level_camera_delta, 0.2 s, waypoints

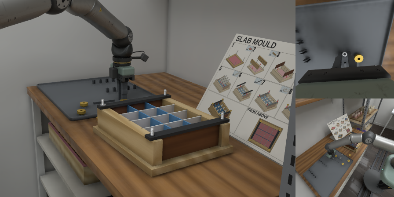R -88 383 1295, 0 100 0, 48 0 -88, 18. Base. Camera 400, 0 29 96, 100 -2 0

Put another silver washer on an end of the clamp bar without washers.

R500500500500500500493 B500500500
